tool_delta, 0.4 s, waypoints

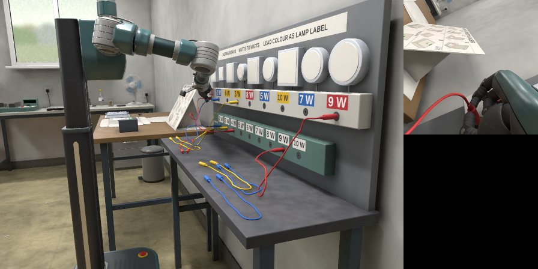R 26 97 1604, 38 74 56, -26 -49 83, 0, tips 19 36 105, 19 57 107, 6 45 63, -10 43 56, -22 42 51. Base. Camera 1085, 0 18 98, 100 3 0

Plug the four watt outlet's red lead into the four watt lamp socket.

R488497505500498501500t502521488i505478483m500500500r500500500l501499501 B500500500
